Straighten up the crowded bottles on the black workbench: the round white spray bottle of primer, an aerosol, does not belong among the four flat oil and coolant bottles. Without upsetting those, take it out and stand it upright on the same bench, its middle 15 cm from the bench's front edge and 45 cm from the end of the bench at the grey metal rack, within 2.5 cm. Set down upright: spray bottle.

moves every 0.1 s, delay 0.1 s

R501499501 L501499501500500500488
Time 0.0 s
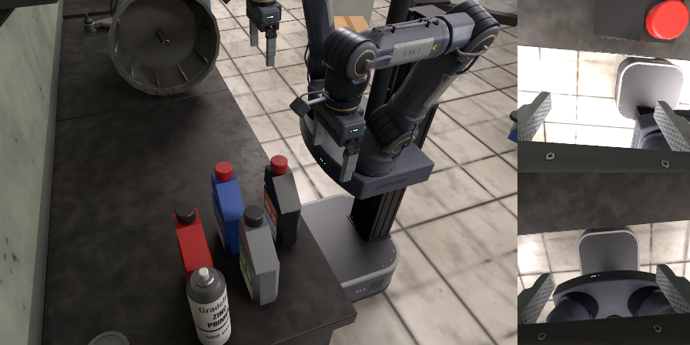C543 R501612481500600500468500595110e538575546 L535629395500600500468500595110e602577434

L496498496499499502500
L488496487498498504500
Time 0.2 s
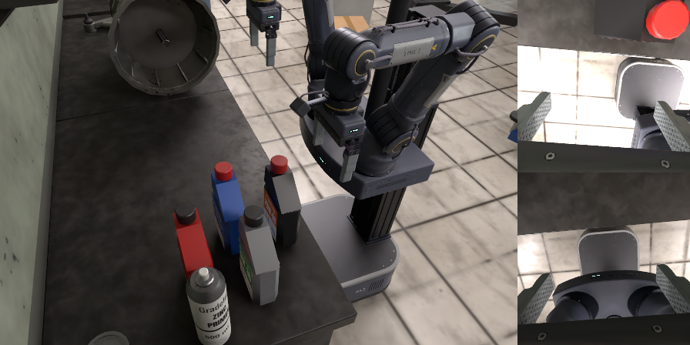C543 R501612481500600500468500595110e538575546 L535628395500600500467500595110e602577434

L479494477497497507500
L473493470496496510500
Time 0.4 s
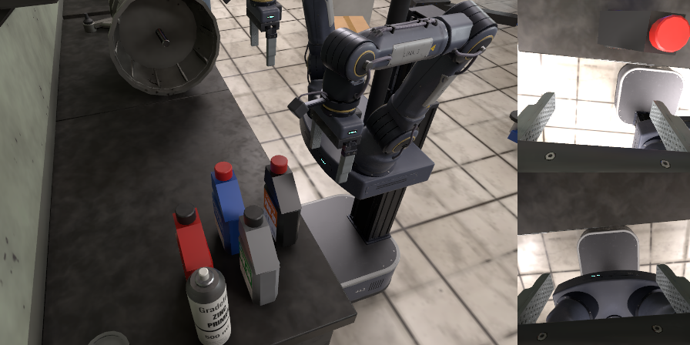C543 R501612481500600500468500595110e538575546 L531628391497600499466500594098e600577434

L469494465495496511500
R501500502 L465495462495495512500
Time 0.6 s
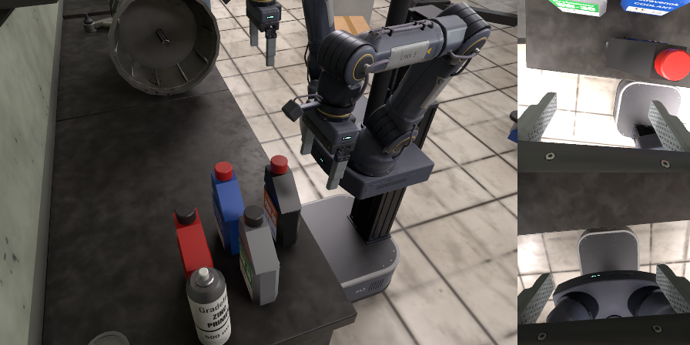C543 R501612481500600500468500595110e538575546 L525626385489599496463500593098e597578432

L463495461494495513500
L462494460494495513500
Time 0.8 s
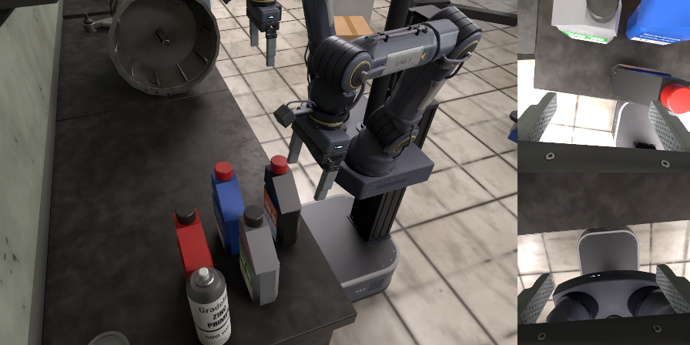C543 R501612481500600500468500595110e538575546 L518626377482598492460500592098e591578429

L461494460493495513500
L461496460493494512500
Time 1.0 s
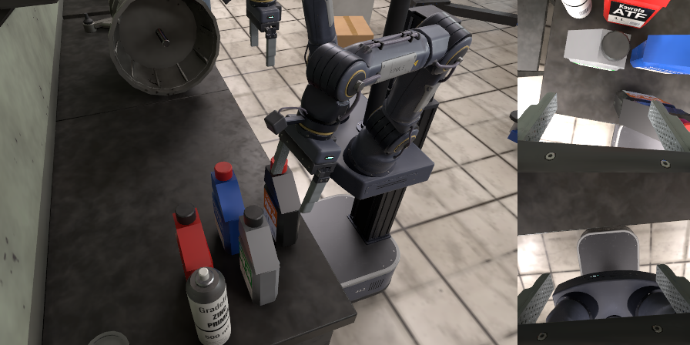C543 R501612481500600500468500595110e538575546 L509625368473595488457499590098e586580426

L462498460493494512500
L462500459493495513500
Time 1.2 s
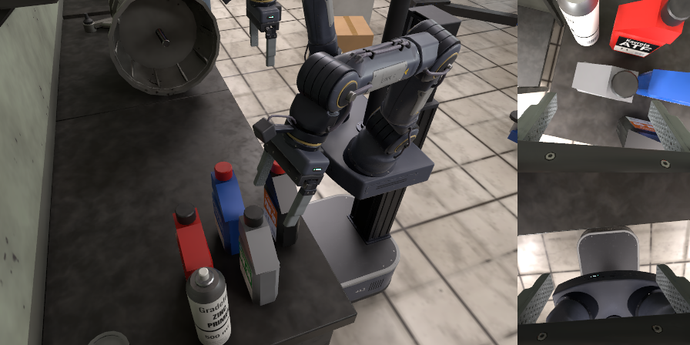C543 R501612481500600500468500595110e538575546 L501624360466592482453500588098e580582423

L464503461492495512500
L467506463493495511500
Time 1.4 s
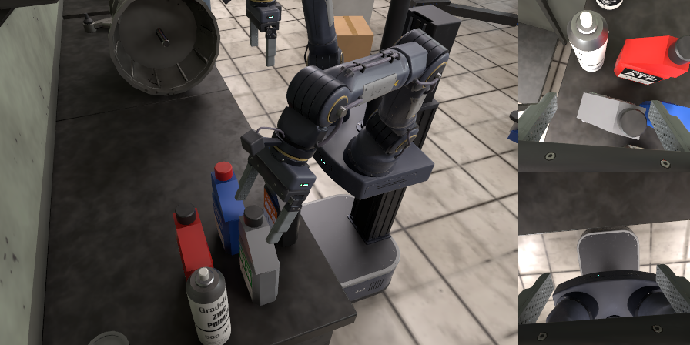C543 R501612481500600500468500595110e538575546 L493625351459588477450500587098e575585420

L471508467493496510500
L476508471494496509500
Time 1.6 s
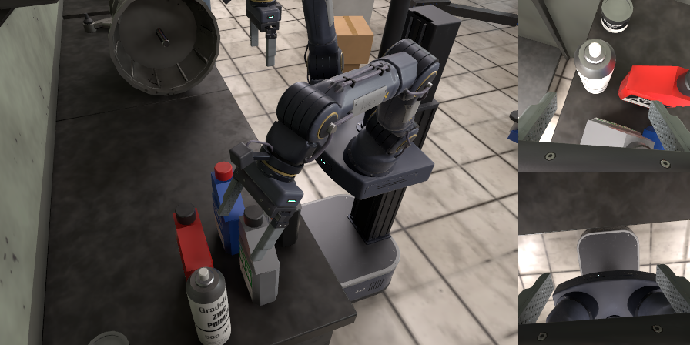C543 R501612481500600500468500595110e538575546 L487626344454584472447500585098e570588416

L484504483496497506500
L493501493
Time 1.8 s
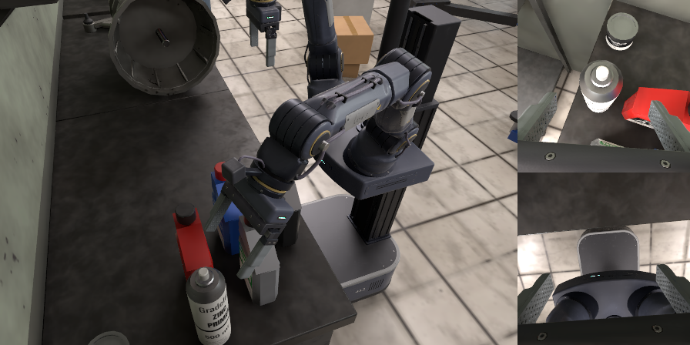C543 R501612481500600500468500595110e538575546 L482628338450580467445500583098e566591414

L499499500499500501500
hold
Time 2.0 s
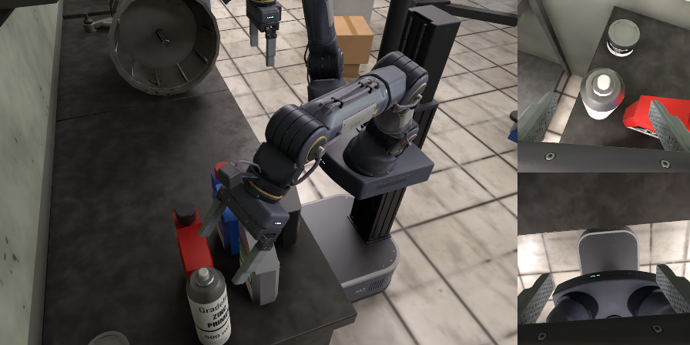C543 R501612481500600500468500595110e538575546 L481629337450580466444500583098e565593413

hold
hold
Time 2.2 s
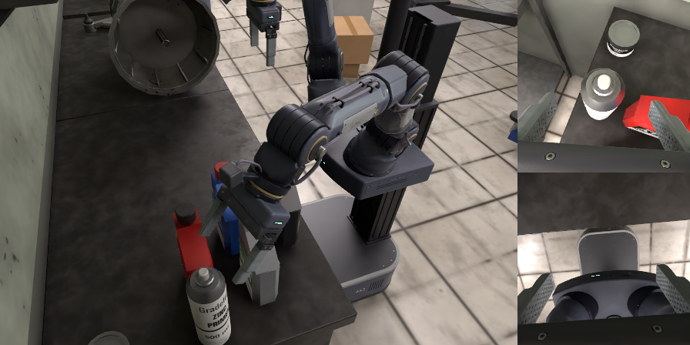C543 R501612481500600500468500595110e538575546 L481629337449579466445500583098e565592413

hold
L501498503
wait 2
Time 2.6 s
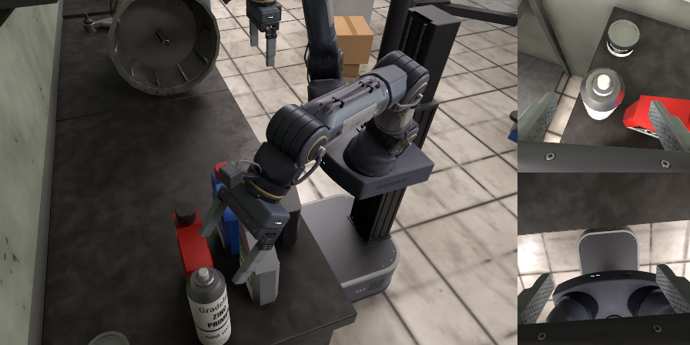C543 R501612481500600500468500595110e538575546 L481629337449579466445500583098e565592413

hold
L497510499
